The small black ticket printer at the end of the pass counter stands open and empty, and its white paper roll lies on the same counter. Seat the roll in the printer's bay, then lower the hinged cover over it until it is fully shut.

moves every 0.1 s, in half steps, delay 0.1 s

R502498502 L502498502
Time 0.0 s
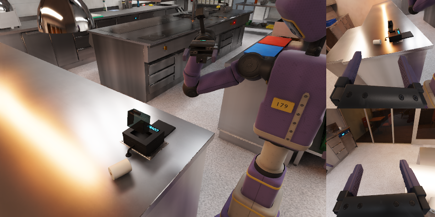C532 R522549388473507404404504528068e529599446 L586586331420507560557538573068e659610337

R502502502 L502504502
R504514502e500514504 L502514502e502510496
R504526502e499526506 L504526502e503524494
R502538502e499538506 L504538502e502534496
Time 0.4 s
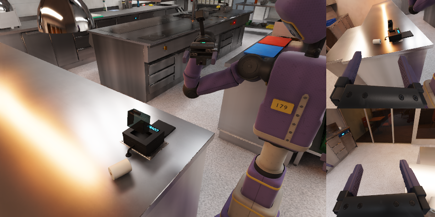C532 R522552388473507404404505528068e529602446 L586590331420507560557538573068e660612337

R502548502e504548502 L502546502e502540498
R502552502e506554499 L502552502e502542500
R502546502e502546500 L502546502e502540498
R502538502e498538500 L502540502e500538496
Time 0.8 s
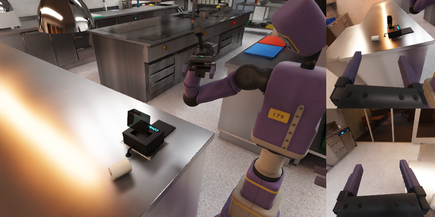C532 R522562387473507404404505528068e530611447 L586600331420507560557538573068e661619337

R502536502e498536500 L502538500e500536496
R502538502e498538500 L502538500e500536496
R504538502e498538500 L502536502e500538496
R504538502e498538500 L504538502e500538496
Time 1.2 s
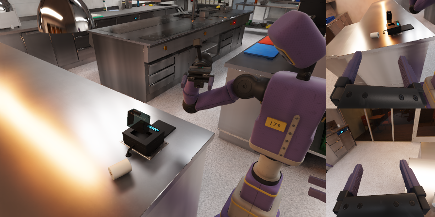C532 R522572387473507404404505528068e530622447 L585610331420507560557538573068e662630336

R502538502e498538500 L504538502e500538496
R502538502e498538500 L502538502e500538496
R504536502e496536500 L502536502e499536494
R504530502e492530503 L502530502e499534492
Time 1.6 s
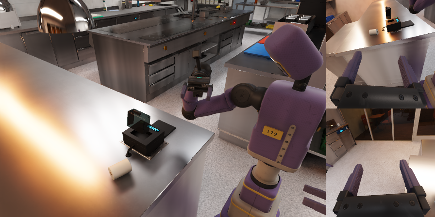C532 R522581387473507404404505528068e529631447 L586618331420507560557538573068e662639336

R502520502e490520505 L502520502e499528492
R502508504e496508504
L504500504
L504500504
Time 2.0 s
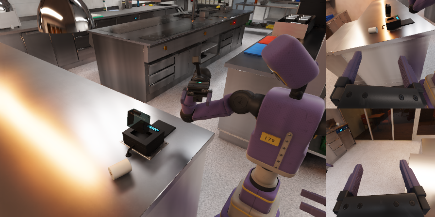C532 R522584388473507404404504528068e528633448 L586621331420507560557538573068e663642335

hold
hold
R480520498512506497500
R457540496522514494500
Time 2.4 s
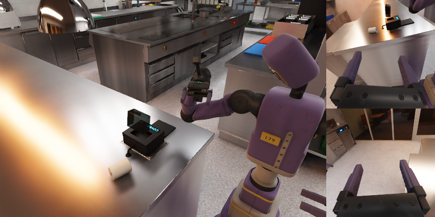C532 R520585387471511405405504529068e529633448 L586621331420507560557538573068e663642335

R449548495526518494500
R447550497529518491500
R447550497529518491500
R447550497530518493500
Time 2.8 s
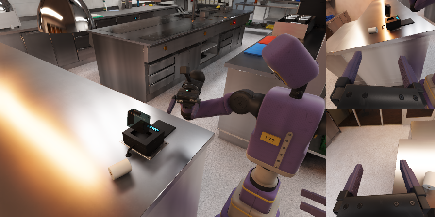C532 R508596386461532414409502542068e529631452 L586621331420507560557538573068e663642335

R447550497530520493500
R448548499530520493500
R448548499529520491500
R447548497529518491500
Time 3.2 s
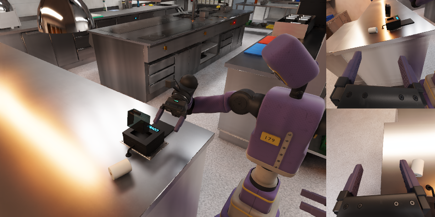C532 R496608384452553430416496555068e527624455 L586621331420507560557538573068e663642335

R448548499530518493500
R446548503530520493500e485454493
R446548505528520493500e478488460
R448546503528520493500
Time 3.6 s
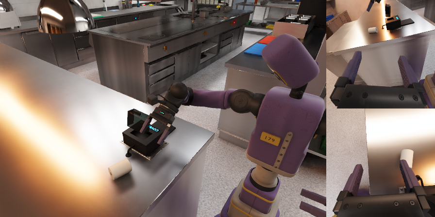C532 R483619383447569450424488564068e524615453 L586621331420507559557538573068e663642335

R450546501530520493500
R452548498530518493500
R452548500530518493500
R452548502530520493500
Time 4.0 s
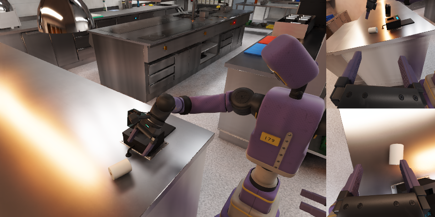C532 R471630383446580475433477570068e520619439 L586621331420507559557538573068e663642335

R454550502530520493500
R454552504530518495500
R459556510528516495500
R465560515526516496500
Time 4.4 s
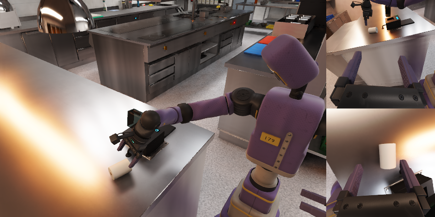C532 R461643384449586501441464572068e520619425 L586621331420507559557538573068e663642335

R476556520520512496500e502494460
R486544521512508499500e502494480
R495524516
R503506508502502500500
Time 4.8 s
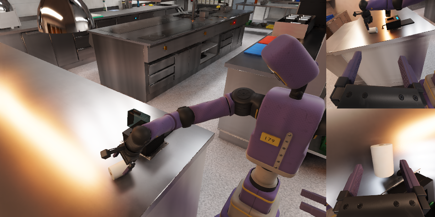C532 R456653387451586513445458572068e520619420 L586621331420507560557538573068e663642335

hold
R504498500
hold
R502502504
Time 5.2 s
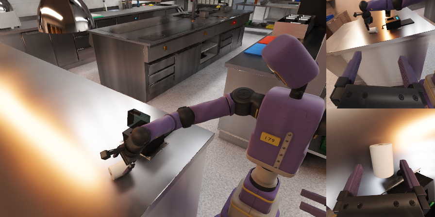C532 R456653387451586514445458572068e520619420 L586621331420507560557538573068e663642335

R497524512
R492546521
R492548523
R494540519498500502500
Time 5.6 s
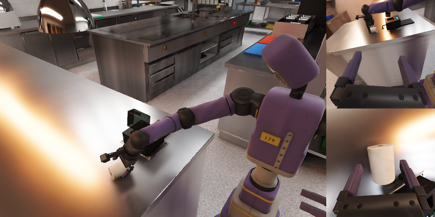C532 R454661391451586514445458572068e521621421 L586621331420507560557538573068e663642335

R495532516
R497526514
hold
R504502502
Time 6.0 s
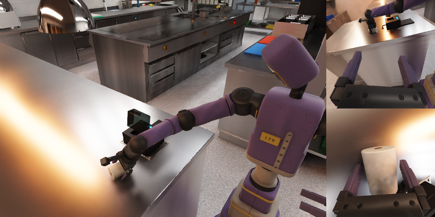C532 R452667393451586513446458573068e521623421 L586621331420507560557538573068e663642335

hold
hold
R506498501500500500460
R506498501500500500460
R504498502500500500460
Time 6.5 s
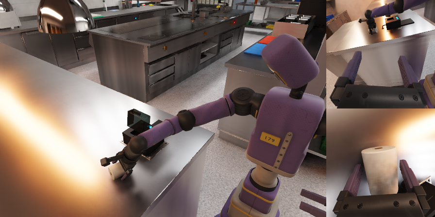C532 R452667393451586513446458573068e521623421 L586621331420507560557538573068e663642335

R504498502500500500460
R506498501500500500490
R506498501500500500490
R504490504500502500490
R504458502492508501500
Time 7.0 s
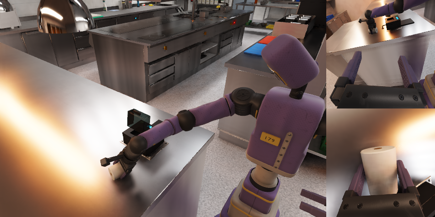C532 R452667393451586513446458573055e521623420 L586621331420507560557538573068e663642335

R506422501486514501500
R506400501482516500500
R506392499480518500500
R506390499480518502500
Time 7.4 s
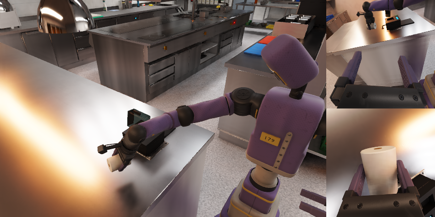C532 R452650393452587508454467582055e519615423 L586621331420507560557538573068e663642335

R506392501480518502500
R509392507478520500500
R516398517476522500500
R525410532474524502500
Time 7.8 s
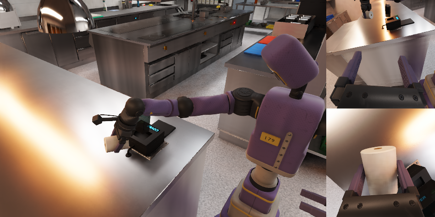C532 R453629393453588502465479591055e518607423 L585621331420507560557538573068e663642335

R532426547474524502500
R540446563474524500500
R545466574472526499500
R550482586474524498500
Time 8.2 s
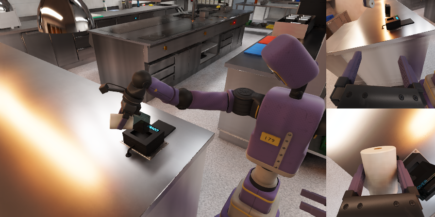C532 R460611405452587491485502599055e519605438 L586621331420507560557538573068e663642335

R555494591474524500500e537500619
R555498593476524502500e567468638
R559496591478520500500e594434632
R560496589476520498500e606434605
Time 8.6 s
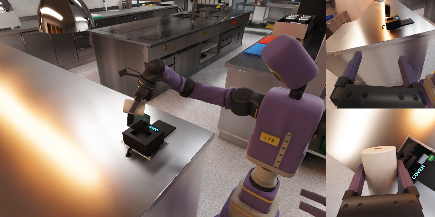C532 R470609425448584484503521598055e533598468 L585621331420507560558538573068e663642335

R561498591474522498500e604464579
R557498593474524498500e596494561
R555500591474524498500e585510546
R555502591476522500500
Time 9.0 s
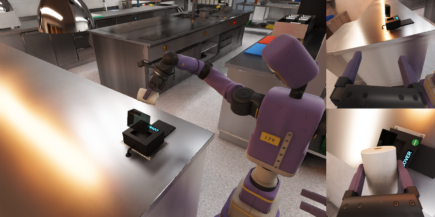C532 R482609445446581476520540590055e555595483 L586621331420507560558538573068e663642335

R552506588476522500500
R541522571474524498500
R522542546474524500500
R497564510478522500500
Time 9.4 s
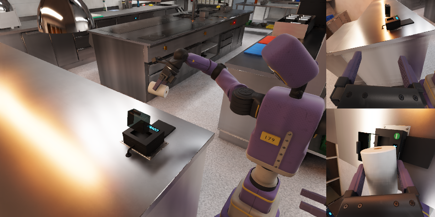C532 R491611461442576471533555577055e567600487 L586621331420507560557538573068e663642335

R478578478482518500500
R468578461486514499500e482526498
R468572459490510501500
R475560464492508501500
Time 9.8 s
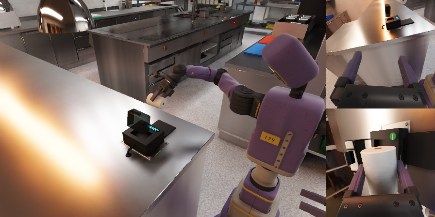C532 R486628458438572469543565563055e569607488 L585621331420507560557538573068e663642335

R481546470492506501500
R492524483
R502506496
hold
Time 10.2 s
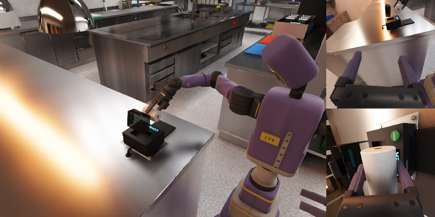C532 R482639452436570468545568557055e565609487 L585621331420507560557538573068e663642335

hold
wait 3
R504496502
hold
R504496500
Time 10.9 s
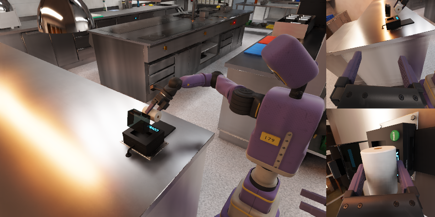C532 R482639452436570468545568558055e565609487 L586621331420507560557538573068e663642335

hold
hold
R484500483496502504500
R469502465495502507500
R466510459495500507500
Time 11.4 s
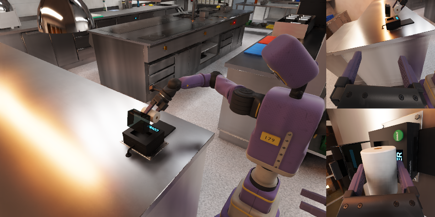C532 R478639448434568467544570556055e561609486 L586621331420507560557538573068e663642335

R468518461493500507500
R477524466
R483526473500500500500
R488524481504500498500
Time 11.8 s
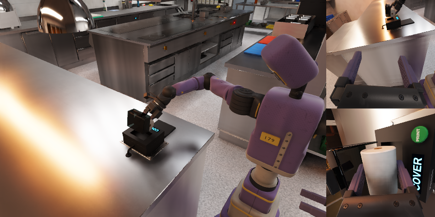C532 R472645440433565465543573554055e554610483 L586621331420507560557538573068e663642335

R493522487508500495500
R495520492508500495500
R497516494506500495500
R499510494506500495500
